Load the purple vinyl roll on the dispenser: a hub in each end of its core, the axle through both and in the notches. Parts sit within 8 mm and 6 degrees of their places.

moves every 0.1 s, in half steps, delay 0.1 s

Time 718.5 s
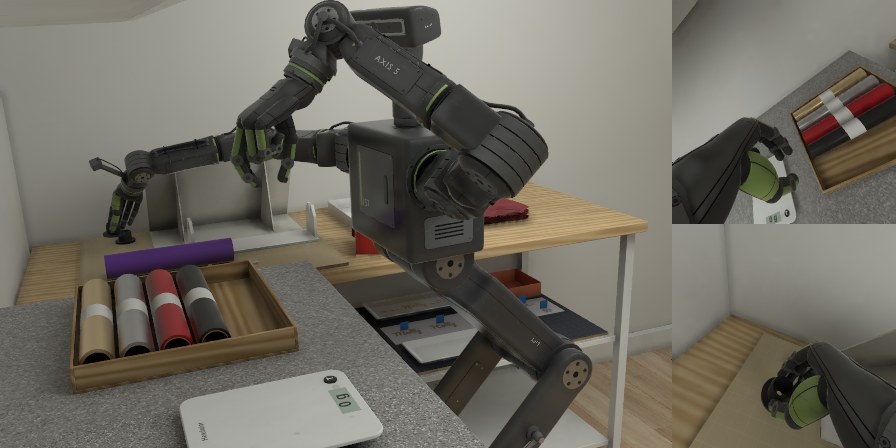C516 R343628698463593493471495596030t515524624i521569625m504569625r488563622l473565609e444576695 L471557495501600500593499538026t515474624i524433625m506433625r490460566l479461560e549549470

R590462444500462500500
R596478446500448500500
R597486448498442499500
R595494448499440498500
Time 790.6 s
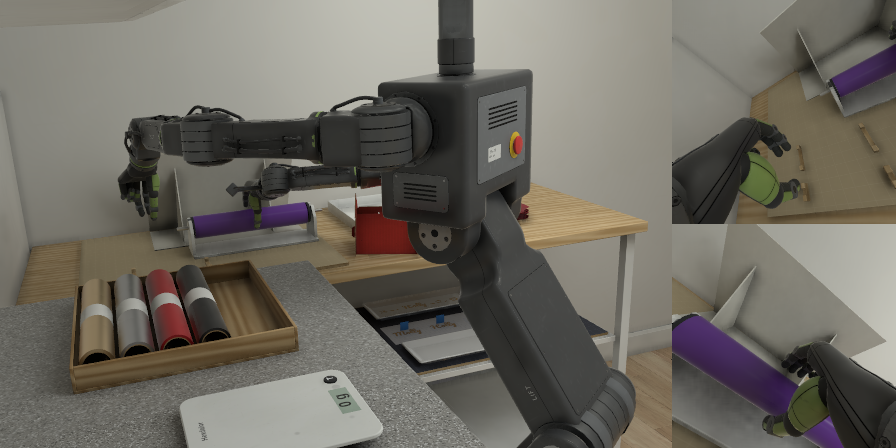C516 R437624701481588544467452581072t515504624i521590625m504591626r487590622l473591609e531589659 L385605637500600499555499416041t515481624i524426625m506426626r490460566l479461559e440551553

R516432461
R515440465e501486511
R513450471e497484510
R510466482
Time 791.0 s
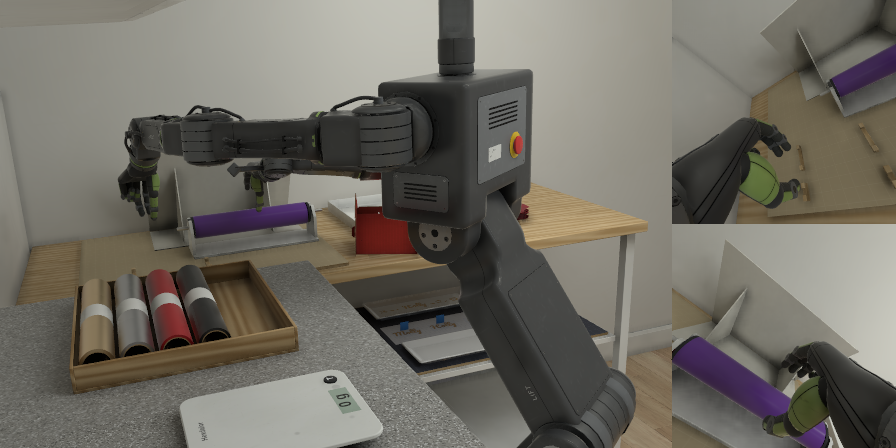C516 R439612694481588544468452581072t515504624i521590625m504591626r487590622l473591609e533587662 L385605636500600499555499416041t515481624i524426625m506426626r490460566l479461559e440551553

R505486491
hold
hold
hold
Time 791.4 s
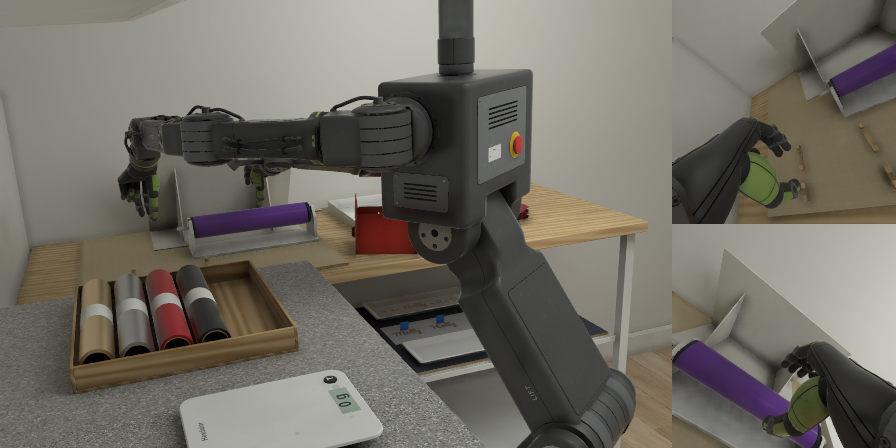C516 R440608692481588544467452581072t515504624i521590625m504591626r487590622l473591609e533586663 L385605637500600499555499416041t515481624i524426625m506426626r490460566l479461559e440551553

hold
hold
R502498501
hold
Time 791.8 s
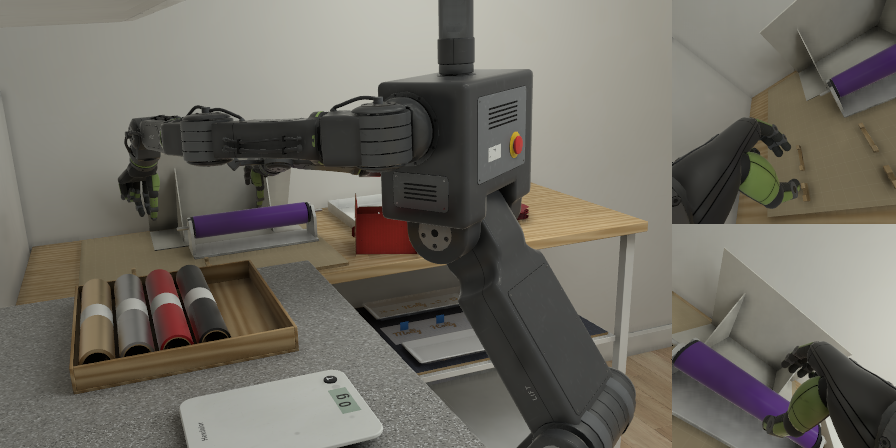C516 R440608692481588544467452581072t515504624i521590625m504591626r487590622l473591609e533586663 L385605637500600499555499416041t515481624i524426625m506426626r490460566l479461559e440551553

hold
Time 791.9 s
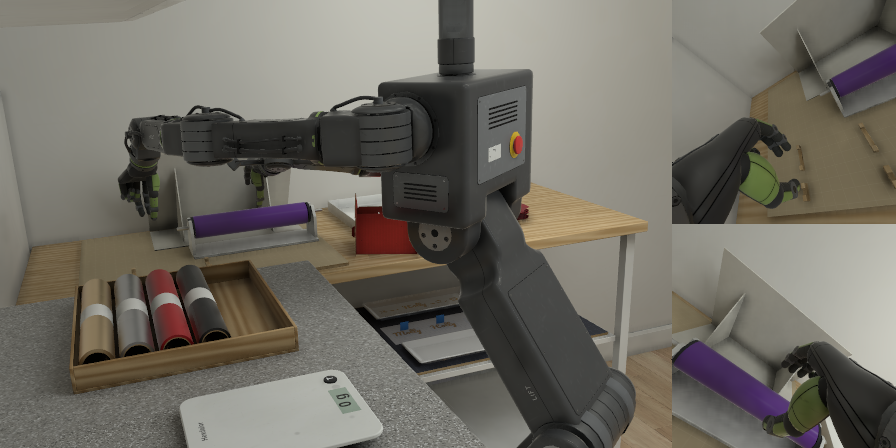C516 R440608692481588544467452581072t515504624i521590625m504591626r487590622l473591609e533586663 L385605637500600499555499416041t515481624i524426625m506426626r490460566l479461559e440551553

hold
hold
hold
hold
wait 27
done
